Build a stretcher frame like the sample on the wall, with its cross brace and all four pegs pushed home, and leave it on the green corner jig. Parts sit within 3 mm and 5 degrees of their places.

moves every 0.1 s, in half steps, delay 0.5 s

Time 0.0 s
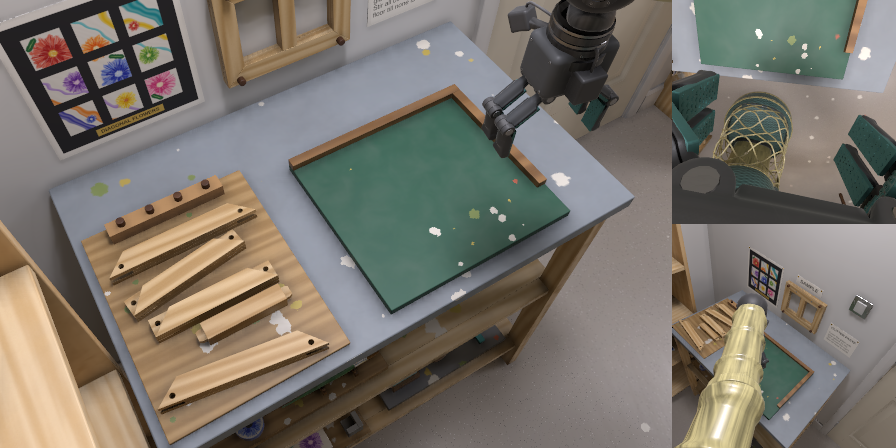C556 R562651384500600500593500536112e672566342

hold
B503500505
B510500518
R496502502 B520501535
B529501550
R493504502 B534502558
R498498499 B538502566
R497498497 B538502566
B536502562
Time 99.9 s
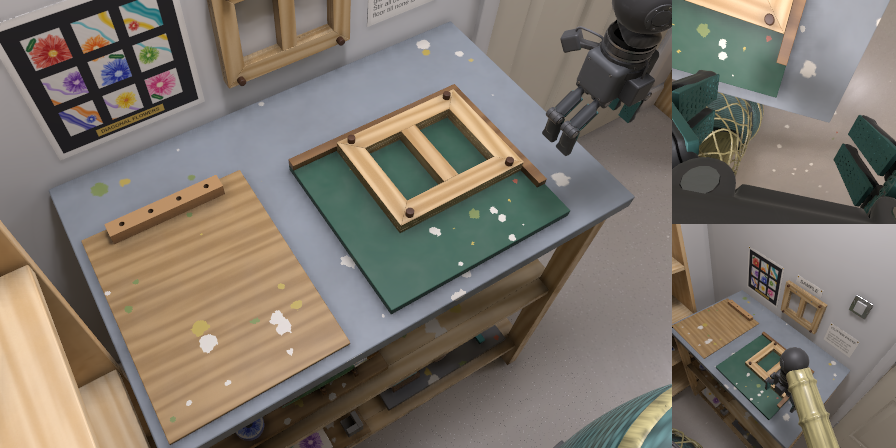C556 R592679411500600500585500553112e710641403

done
